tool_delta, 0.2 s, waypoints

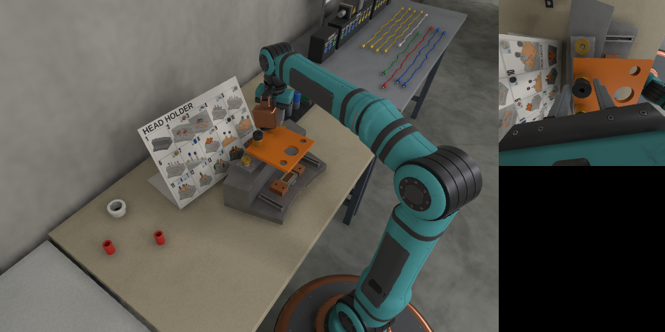R 81 726 914, 0 100 1, 93 1 -37, 43. Base. Camera 949, 0 72 70, 100 -1 0

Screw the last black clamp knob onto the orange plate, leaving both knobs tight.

R500500499499500445500 B500500500
